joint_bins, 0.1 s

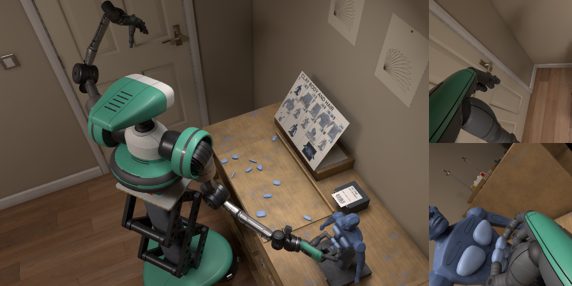R joints 10 2 104 95 71 -27 14, 50 -784 210, 75 -66 0, -66 -75 -4, 26, tips 16 18 107, 16 74 108, 7 45 64, -10 43 56, -22 42 51. L joints 106 57 -46 96 79 -115 32, 431 306 629, 0 0 -100, -100 0 0, 96, tips 15 12 123, 21 -106 124, 4 -106 125, -13 -107 122, -28 -104 102. Torso joints 331. Base. Camera -758 -821 1633, 56 37 -74, 47 -88 -9

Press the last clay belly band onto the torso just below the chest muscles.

129 130 127 126 128 129 127 30 128 128 128 128 128 128 128 128 128 128 128 128 128 128 128 128 128 128 128 128 128 128 255 128 128 128 128 128 128 128 128 128 128 128 128 128 128 128 128 128 128 128
